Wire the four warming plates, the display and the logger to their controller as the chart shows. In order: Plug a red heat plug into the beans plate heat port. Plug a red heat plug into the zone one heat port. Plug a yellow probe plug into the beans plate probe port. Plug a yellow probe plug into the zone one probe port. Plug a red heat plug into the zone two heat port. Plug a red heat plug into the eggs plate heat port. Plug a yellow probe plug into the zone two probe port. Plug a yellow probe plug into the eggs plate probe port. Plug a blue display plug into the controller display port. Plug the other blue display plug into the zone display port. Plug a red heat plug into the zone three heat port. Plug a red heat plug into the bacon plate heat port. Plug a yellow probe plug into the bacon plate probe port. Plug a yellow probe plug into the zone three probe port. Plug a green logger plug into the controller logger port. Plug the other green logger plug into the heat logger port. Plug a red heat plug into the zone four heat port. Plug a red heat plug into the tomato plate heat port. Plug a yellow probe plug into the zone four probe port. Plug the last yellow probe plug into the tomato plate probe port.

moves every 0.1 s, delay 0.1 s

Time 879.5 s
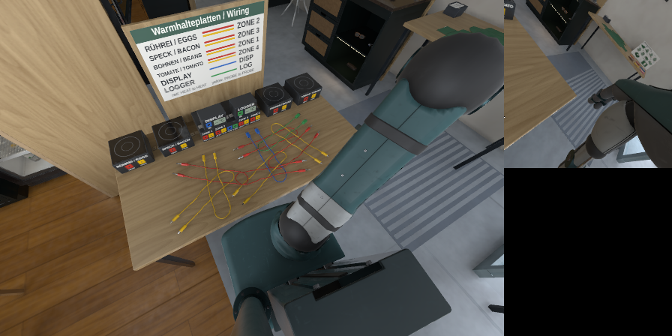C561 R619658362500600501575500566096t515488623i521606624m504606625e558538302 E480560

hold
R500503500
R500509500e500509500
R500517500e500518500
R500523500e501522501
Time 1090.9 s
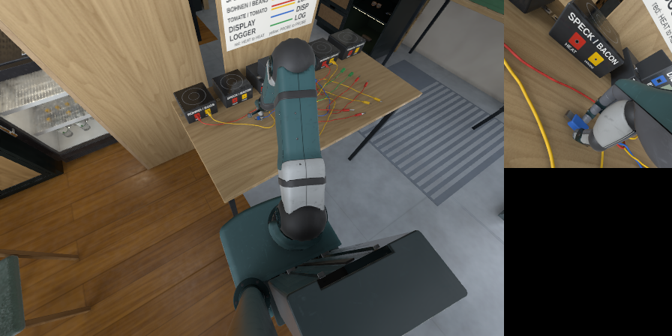C562 R510690427510599503477500597005t516533624i516560625m506545562e520566347 E478562

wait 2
Rt500504499i501496499
Rt500499500i500499500
Rt500498500i500502500
Rt500497500i499504500
hold
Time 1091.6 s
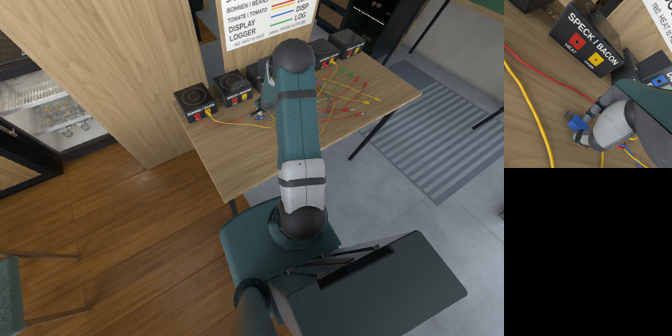C562 R510690427510599503477500597008t516531624i515562626m506545562e520566347 E478562

Ri500502500
Rm500500502
Rm500500504
R501501500t499499500m500498508
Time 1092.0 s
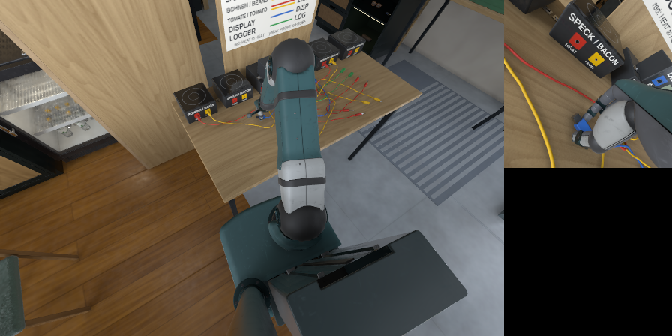C562 R510690427510599502477500597011t516529624i515565626m506545564e520566347 E478562

R502504500m500499505
R502505500t499502499i500497499m500499508
Rt500509498i501491498m500500504
Rt501516495i502485495m500500499
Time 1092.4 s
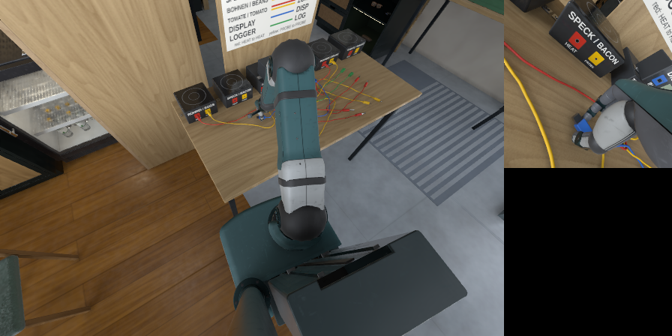C562 R510691427510599503477500597009t515529624i515564625m506543572e520566348 E478562

Rt502518495i503482494m500500497
Rm500500497
Rm500500497
R501503499499503502500m500500497
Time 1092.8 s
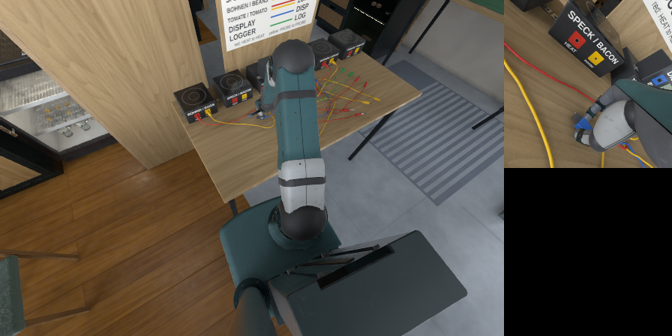C562 R510691427510599503477499597003t515534623i516561625m507544569e520567348 E478562

R501503499498507505500i502483494m500500497
R502503499498512509500t502515495m500500497
R503503499499519513500
R504503499499523516500m500500497
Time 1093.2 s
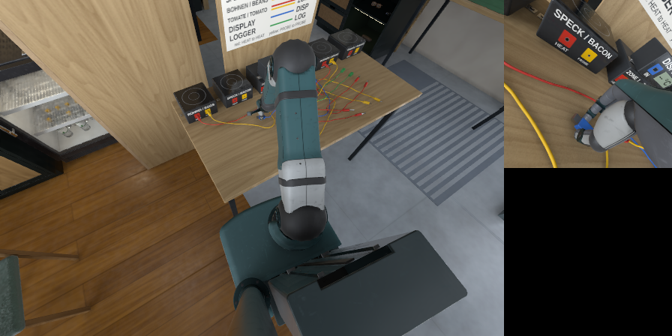C562 R510691427500600501491499600003t514534623i516561625m507544565e520567348 E478562

R505503499500525518500
R505503498503525519500
R504504496505524520500t505515495i503483494m500501499
R503505496507524520500
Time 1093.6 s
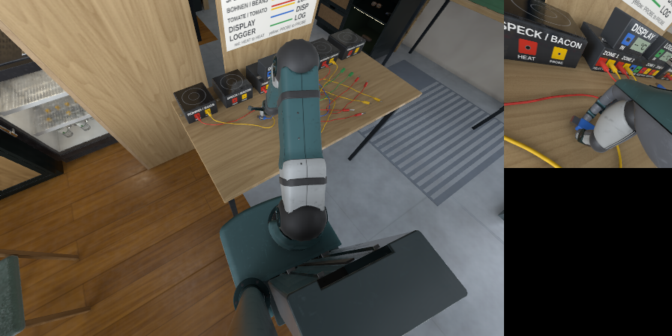C562 R511691427471595511532499595002t514535623i516561625m507544563e522567348 E478562

R503505496509522521500
R503506496511521521500
R503507496514519522500
R502507495516516521500t503513496i502484494
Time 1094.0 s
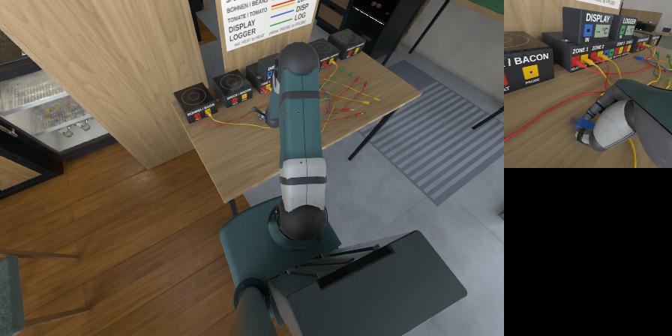C562 R511691427450578538560499580003t516535623i516561625m507545562e523571351 E478562

R502507495516513520500
R502507496514510517500
R501506497511507513500
R501504498507504508500
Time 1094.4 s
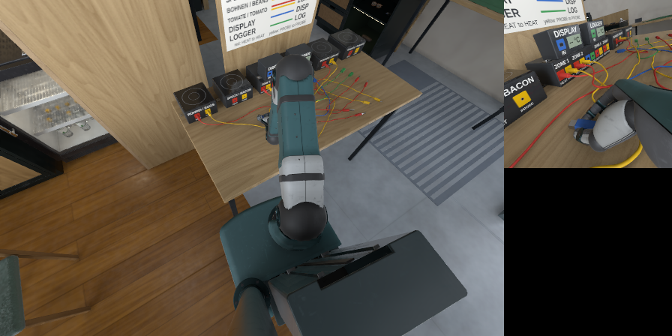C562 R511692426441553561572500570004t516534623i516561625m507545562e523580355 E478562

R500503499t501515495i503484494
hold
hold
R504502502500501500500
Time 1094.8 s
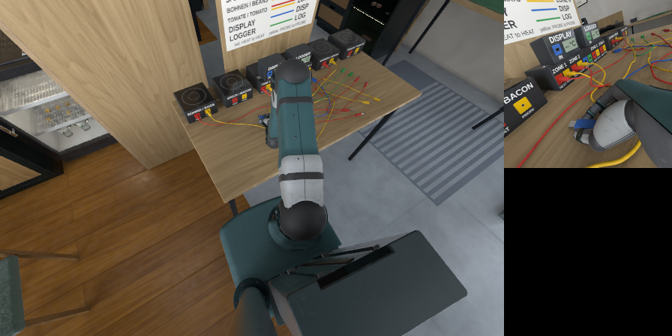C562 R511692426441550563573500569003t517534623i516561625m507545562e523582356 E478562

R507502504
R508502504500502500500
R507502503t500512496i501488496
R504501502t500504499i500496499
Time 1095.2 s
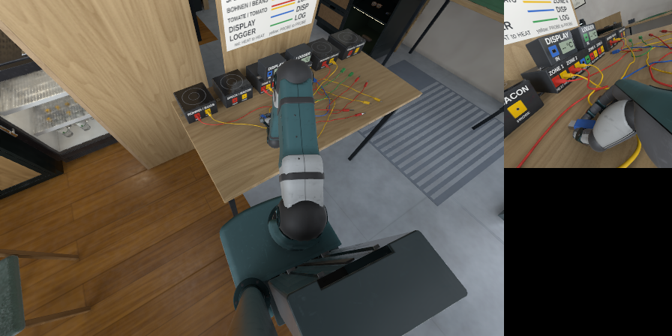C562 R514692428442550564574499567004t517534624i516560624m507545562e525583356 E478562

Rt500499500i500501500
Rt500498500i500503500
R501502500
Ri500502500
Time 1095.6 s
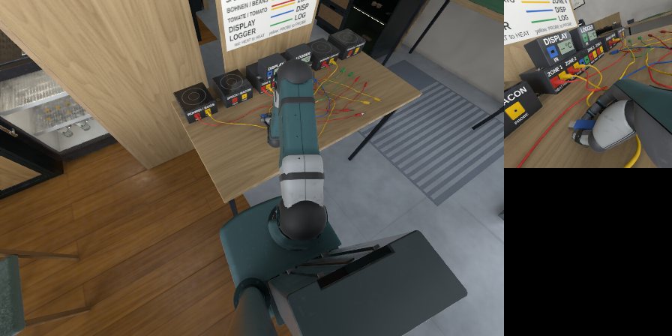C562 R514692428442550564574499567007t517531624i516562624m507545562e525582356 E478562

hold
R504501497499501500500
R506501494t498501500i499502501m499499512
R505501495500501500500t499509498i500494499m499499510
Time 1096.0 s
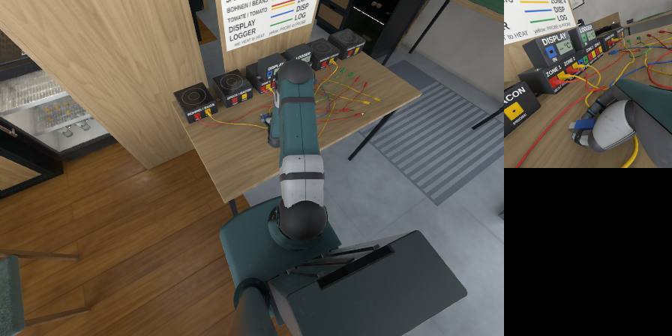C562 R515692427442550564574500567008t517531624i516563624m507545563e525582356 E478562

Rt499516495i501487496m500500504
R501502499t500518494i502483494m500500497
hold
R500502499m500500497
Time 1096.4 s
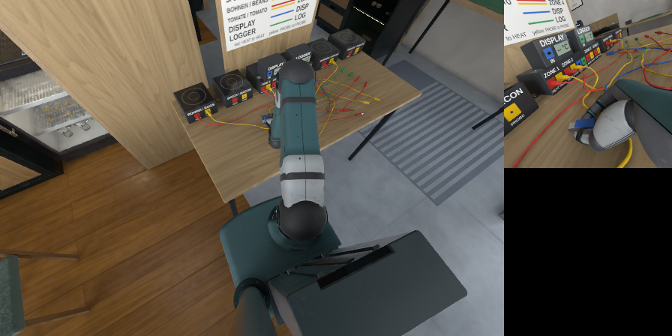C562 R516692426443550565575499566003t517535623i516562624m506543568e526582356 E478562

Rm500500497
Rm500500497
hold
Rt501516494m500501498
hold
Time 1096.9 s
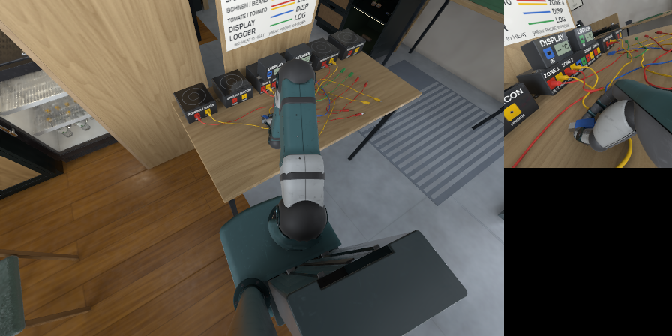C562 R516692426443550565575499566003t517535623i516562624m506544565e526582356 E478562

hold
R500493500
R501484501
R505477505499501501500t500513496i502487496m500501499
R509476511499502501500t499507498i501492498
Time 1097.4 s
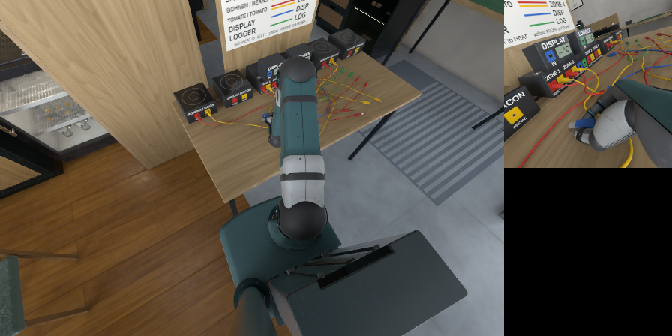C562 R517687426443550565575500566003t517535623i515562624m506545564e526577353 E478562

R516476522500504502500t499506499i501494499
R524477531500505502500
R529482536499506502500t500507498
R532486539499506503500t500509498i501492498
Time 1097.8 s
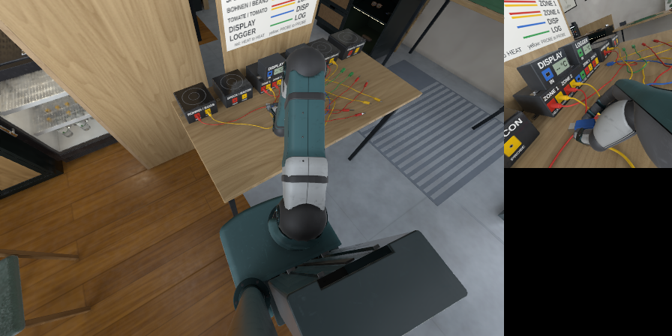C562 R523678435445549568578502562005t516534624i515562625m506545563e529572351 E478562

R533491541499507503500t501511497i502489497
R534494541499506503500t501512496i502487496
R535493541499506503500t501514495i502486495
R535492540500506503500t501516494i502484494
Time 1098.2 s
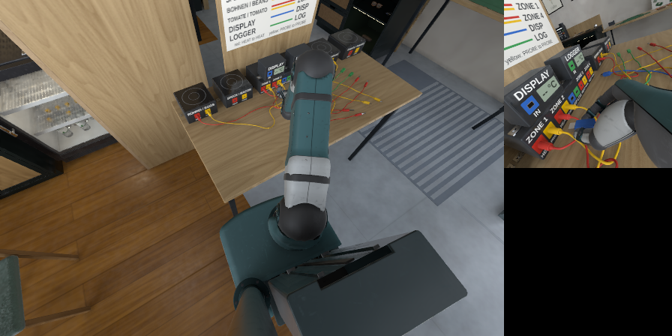C562 R538673456450547572584507554004t516535624i516562625m506545563e536577353 E478562

R533494539500505503500t502518494i503482494
R531497538500505502500i503483494
R523506532500503502500
R515515525500502501500
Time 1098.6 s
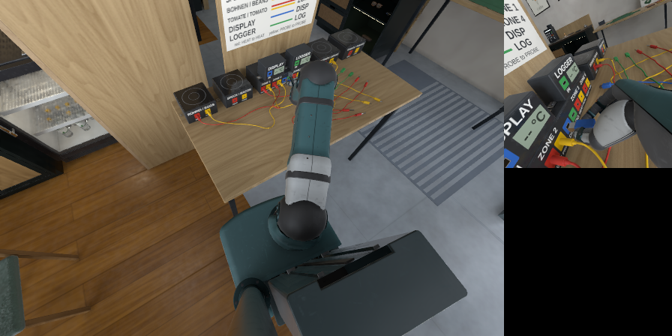C562 R550671471453546575587511548004t516535624i515562625m506545563e540584355 E478562

R507523519
R501526513
R499524509500500500500
R498519506
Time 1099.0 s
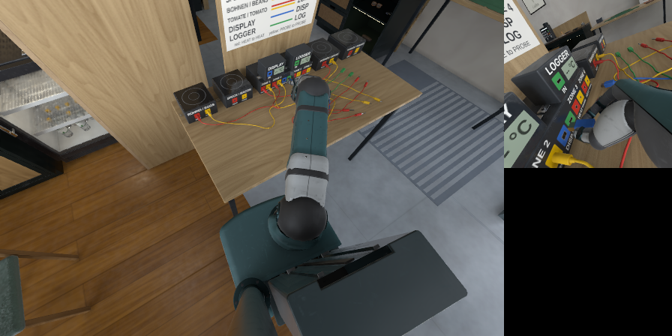C562 R553679481453545576588512547003t517535624i516562625m506545563e541599359 E478562

R499511502t500512496i502488496
Rt500507498i501493498
hold
hold
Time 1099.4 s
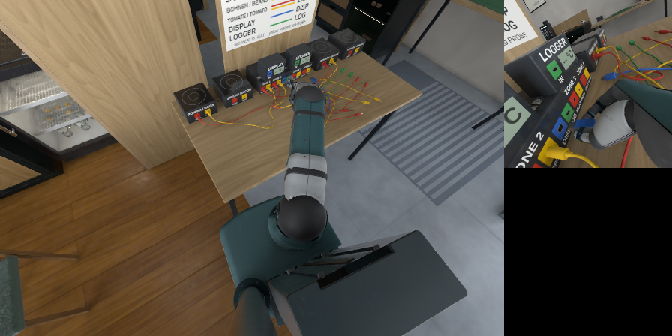C562 R553685482453545576587512547004t517535624i516562625m506545563e541605360 E478562

hold
hold
R499500502500499499500
R498499503499499498500
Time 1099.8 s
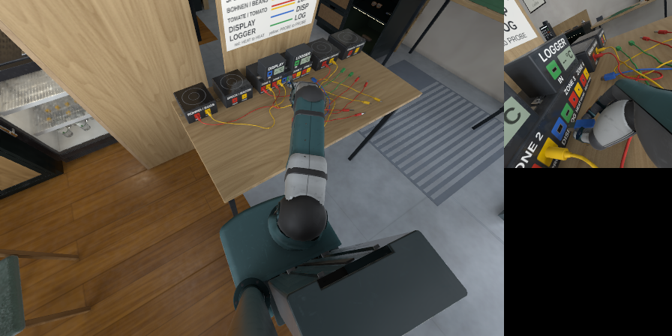C562 R553685482453546576587512547004t517534624i515562625m506545563e541605360 E478562

R497499504498498497500
R497498504498497495500
R498499504498498496500
R498499503499498498500
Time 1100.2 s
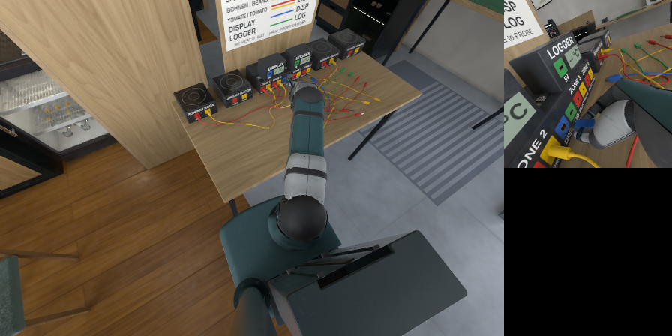C562 R551684484453551572586508550004t517534624i515562625m506545563e540606360 E478562

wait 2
R500499500500500500500
hold
R500500500
hold
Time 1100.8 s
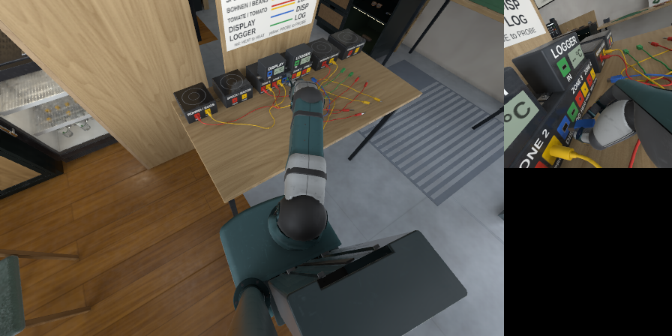C562 R551684484453551572586508550004t517534624i515562625m506545563e540606360 E478562

hold
hold
hold
R498500502
R497500504499499500500
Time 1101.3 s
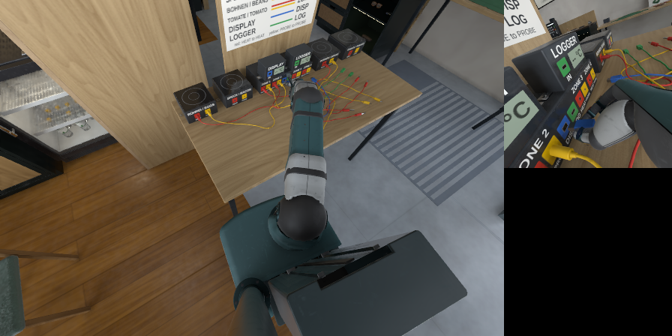C562 R551684484453551572586508551004t517534624i515562625m506545563e540606360 E478562

R496501505
R497500505
R498500503
hold
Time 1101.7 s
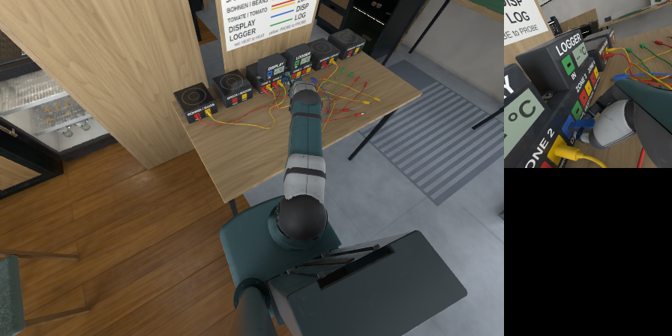C562 R550684487452552571585508551004t516534624i515562625m506545563e539609360 E478562

hold
R499500501499500501500t500509497i501491498
R497500502498500502500t500513495i502487496
R496500502498500502500t500514495
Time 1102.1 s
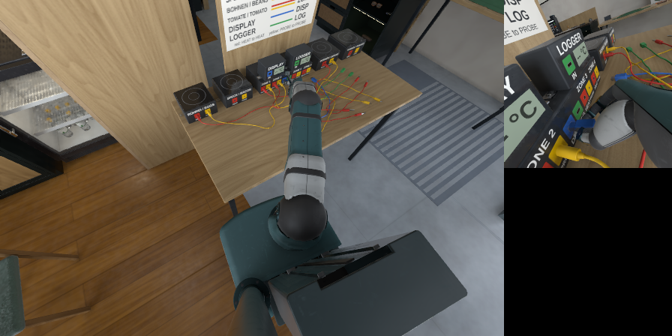C562 R549684487452552571586510551004t516535624i515562625m506545563e539609360 E478562

R496500503498500502500t501516494i503483494
R496500504t502519493i504479492
R495501504t503522491i504476490
R494501505t504525489i505474488
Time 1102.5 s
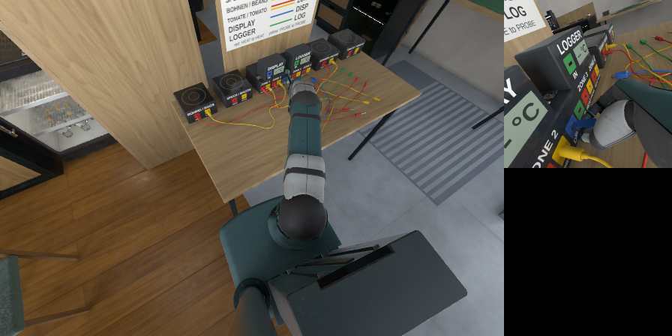C562 R548684488451553570586513550003t515536623i516562625m506545563e539610361 E478562

R493502506t505528487i506471487
R492502506t505529486i506470486
R492502507500499500500t505529486
R492502507
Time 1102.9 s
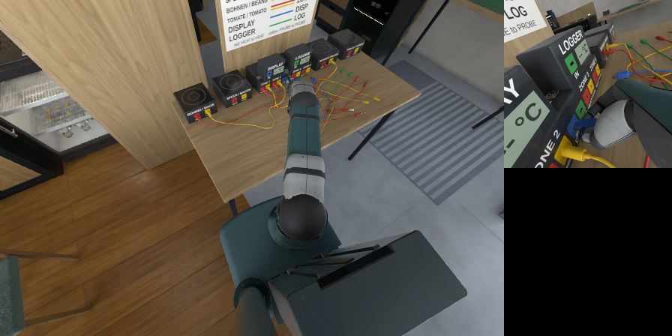C562 R547684489451552570585513550002t514537623i515562625m506545563e538611361 E478562

hold
hold
R495503503t505524490i505472488
R499501499500500500500t506522491i505474490
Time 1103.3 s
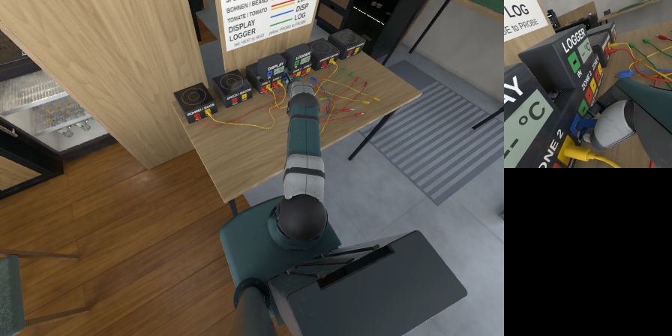C562 R547684489451552570585513551002t513538623i516563625m506545563e538611361 E478562

R501501499t505520492i504476491
R502500497t504520492i504478491
R502500494500500500500t504519493i504479492
R503501491500501500500i502480492
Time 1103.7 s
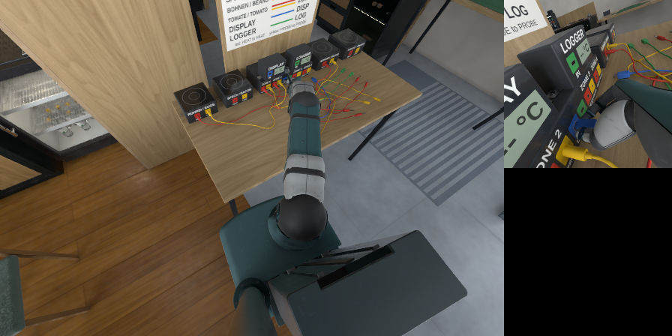C562 R548684488451553570586512550003t514536623i516562625m506545563e539610360 E478562

R505501488i503481493
R504500489499501501500t501516494i502484494
R500501494t501510497i502491497
Rt500508498i501493498
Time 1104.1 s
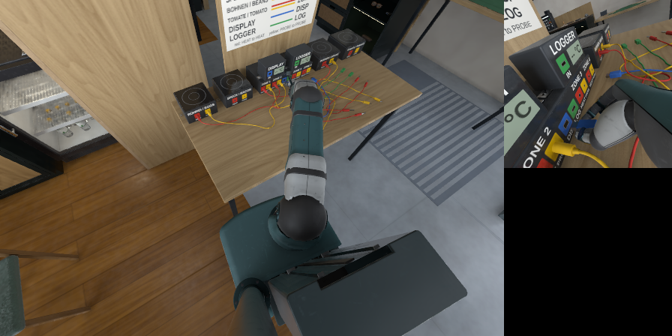C562 R550685484452553570586514549003t514536624i515562625m506545563e540605360 E478562

Rt501508498
hold
hold
R505497492500501500500
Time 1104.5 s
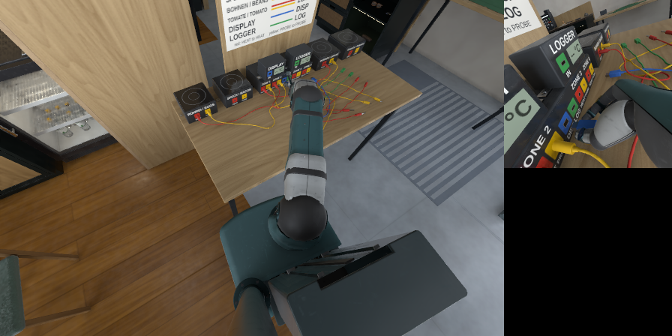C562 R550685484452553570586514549004t514535624i515562625m506545563e540605360 E478562

R510495483
R514494477501502499500
R517497473501503499500
R522501470502503498500t501510496i502490497
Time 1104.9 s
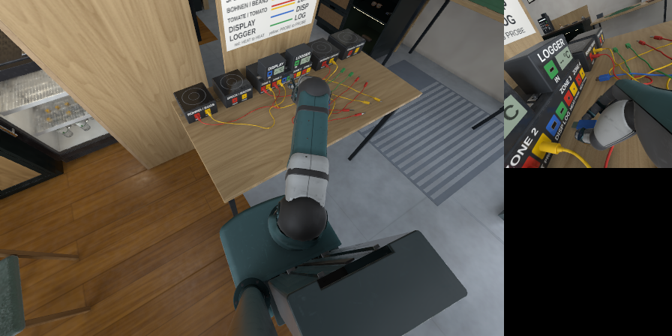C562 R555683476454552572588512547004t514535624i515562625m506545563e542597359 E478562

R525504467503503496500t501512496i502488497
R527506466504503496500t501514495i502487496
R526507468504503496500t501516495i502485495
R522507473503503496500t502517494i503483494
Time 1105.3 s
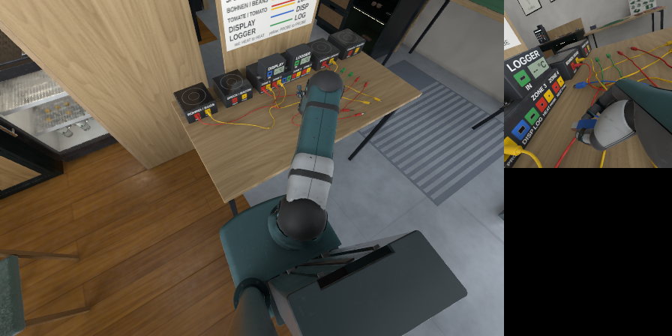C562 R566685461461551577590505543003t513536624i516562625m506545563e547590356 E478562

R517508480502502497500t503518493i503482493
R509510490502501498500t502515495i502485495
R502513499501500499500t501509497i500491497
R499513505t501507498i500493498
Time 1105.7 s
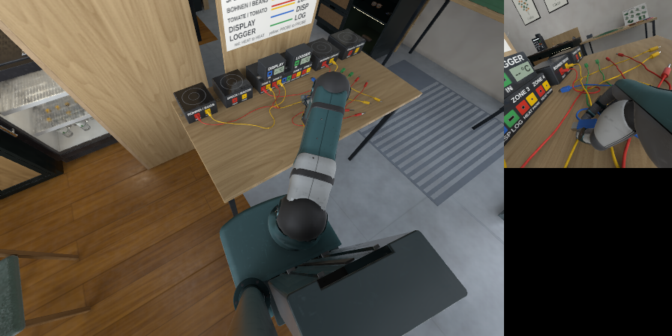C562 R572689454465550579591500540003t513536624i516562625m506545563e551590355 E478562

R498512506
Rt503507498i501491498
Rt502509497i501489497
R500504501t502511496i502487496
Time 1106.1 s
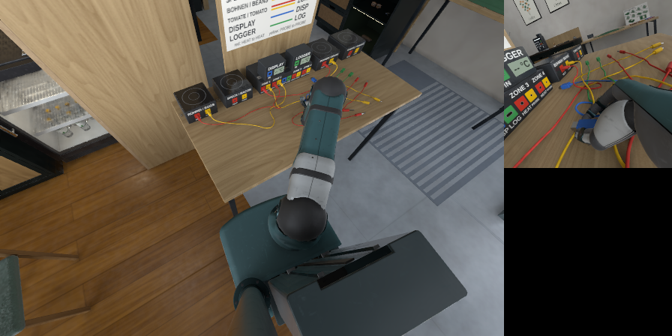C562 R572692456465550579591500541004t515535624i515562625m506545563e551594356 E478562

Rt502514496i503485495
Rt502516495i503484494
Rt502518494i503482493
Ri502481493
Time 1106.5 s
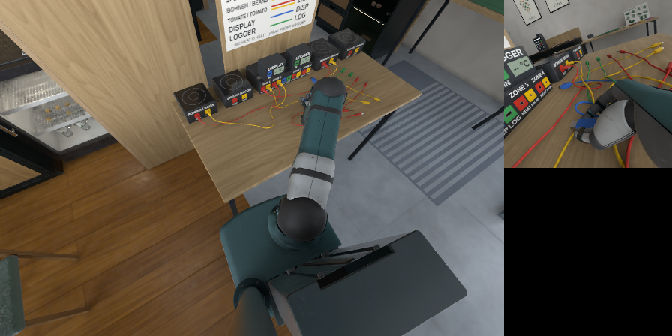C562 R572692456465550579591500541003t516535624i516562625m506545562e551595356 E478562

hold
hold
hold
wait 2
R500500500500500500500
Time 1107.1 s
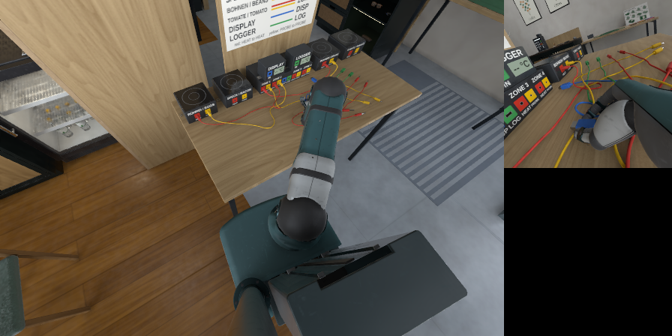C562 R572692457465550579591499541003t516535624i515561625m506545562e551595356 E478562

hold
R500501501
hold
R500500500
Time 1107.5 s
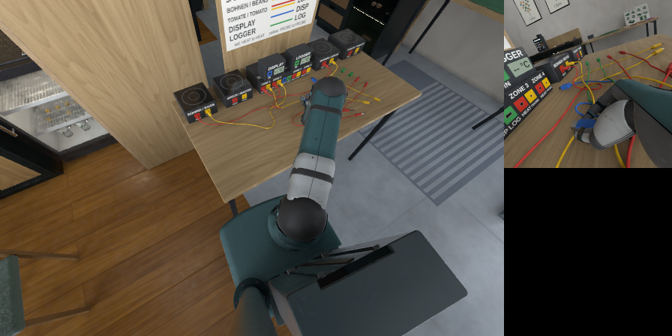C562 R572691456465549580591499541003t515535624i515561625m506545562e551594356 E478562

hold
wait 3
Rt502517494i503483494m500500501
Rt501508497i502490497m500501503
Rt500498500i500500499m500497507
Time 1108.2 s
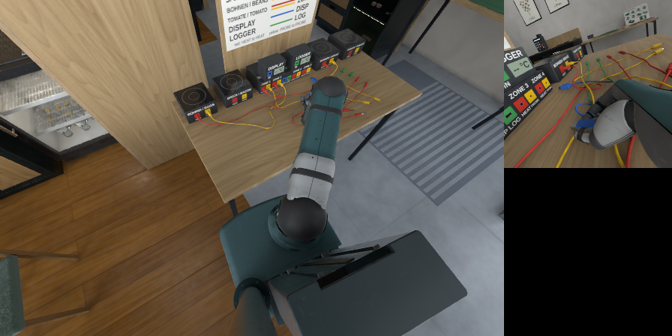C562 R572691456465550579591499541003t515535624i515562625m506545563e551594356 E478562

Rt500493500i500503500m500498510
Rt500493500i499504500m500499509
Rt500494501m500501507
Rt500498500m499501505
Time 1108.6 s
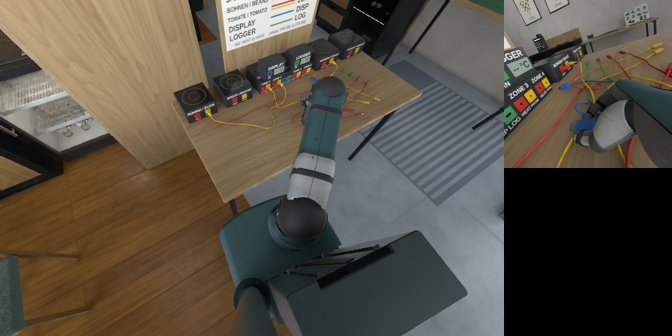C562 R572691456465550579591499541009t515530624i516564625m507543572e551594356 E478562

Rm499501504
Rt500501500
hold
Rm500501501
